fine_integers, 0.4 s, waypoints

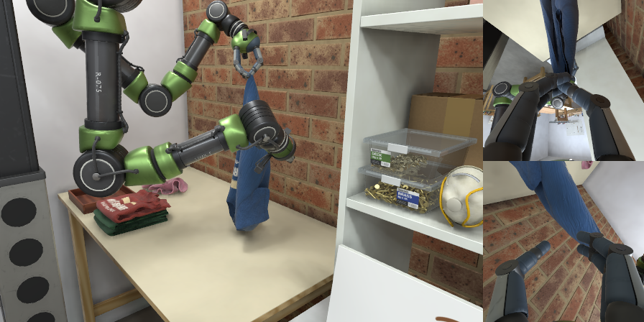R 480 -249 351, 55 78 -31, -57 62 54, 40, tips 0 -29 145, 12 28 146, -12 28 147. L 542 -87 544, -23 -47 -85, 77 -62 13, 0, tips 0 -1 142, 12 1 144, -12 -6 146. Base. Camera -195 -948 587, 61 75 -27, 77 -63 0
48047,-24861,35086,-3529,19954,10415,4032,0,-2931,14521,1151,2787,14629,-1152,2835,14706,54241,-8652,54415,24868,11300,-5974,0,0,-61,14196,1152,128,14374,-1152,-566,14605,0,0,0

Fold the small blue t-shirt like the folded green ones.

48047,-24860,35079,-3528,19957,10414,4114,0,-2946,14499,1151,2796,14623,-1152,2844,14700,54259,-8617,54400,24867,11273,-5972,0,0,-2369,12570,1151,1882,13299,-1152,1885,13292,-37,65,1
